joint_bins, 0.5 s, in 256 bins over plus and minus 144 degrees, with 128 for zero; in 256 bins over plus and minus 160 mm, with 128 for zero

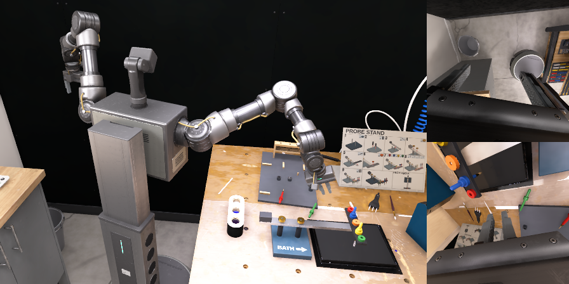R joints 119 40 91 108 69 -15 104, 225 -770 186, 30 -38 -87, -18 87 -45, 17. L joints 159 10 118 116 19 44 132, 308 576 344, 0 0 -100, 0 -100 0, 110. Torso joints 780. Base. Camera -1000 -755 1083, 79 32 -51, 39 -92 2

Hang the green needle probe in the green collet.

128 135 138 123 125 136 144 38 128 128 128 128 128 128 128 255 128 128 128 128
